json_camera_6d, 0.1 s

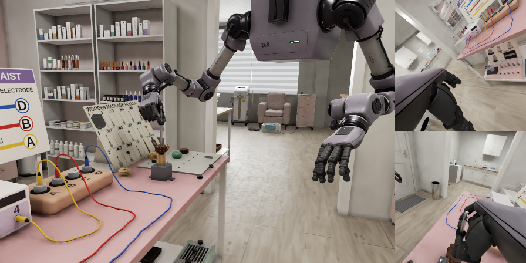R -133 -27 1062, 38 92 0, -27 11 -96, 8, tips 16 29 108, 22 59 110, 5 45 63, -12 42 56, -28 41 51. L 351 117 730, -7 100 -6, 85 9 52, 96, tips 15 12 123, 26 -105 124, 5 -106 125, -16 -106 122, -40 -102 103. Base. Camera 1141, 1 -98 -18
{"right": {"position": [-0.133, -0.027, 1.062], "rotation": [0.882, -0.367, -0.294, -0.273, 0.110, -0.956], "gripper": 0.008, "thumb": [0.016, 0.029, 0.108], "index": [0.022, 0.059, 0.110], "middle": [0.005, 0.045, 0.063], "ring": [-0.012, 0.042, 0.056], "little": [-0.028, 0.041, 0.051]}, "left": {"position": [0.351, 0.117, 0.730], "rotation": [-0.522, 0.019, 0.852, 0.850, 0.090, 0.519], "gripper": 0.096, "thumb": [0.015, 0.012, 0.123], "index": [0.026, -0.105, 0.124], "middle": [0.005, -0.106, 0.125], "ring": [-0.016, -0.106, 0.122], "little": [-0.040, -0.102, 0.103]}, "base": [0.000, 0.000, 0.000]}

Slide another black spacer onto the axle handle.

{"right": {"position": [-0.134, 0.012, 1.069], "rotation": [0.884, -0.363, -0.295, -0.274, 0.111, -0.955], "gripper": 0.000, "thumb": [0.016, 0.035, 0.106], "index": [0.021, 0.052, 0.106], "middle": [0.005, 0.045, 0.063], "ring": [-0.012, 0.042, 0.056], "little": [-0.028, 0.041, 0.050]}, "left": {"position": [0.351, 0.117, 0.730], "rotation": [-0.522, 0.018, 0.853, 0.850, 0.090, 0.519], "gripper": 0.096, "thumb": [0.015, 0.012, 0.123], "index": [0.026, -0.105, 0.124], "middle": [0.005, -0.106, 0.125], "ring": [-0.016, -0.106, 0.122], "little": [-0.040, -0.102, 0.103]}, "base": [0.000, 0.000, 0.000]}
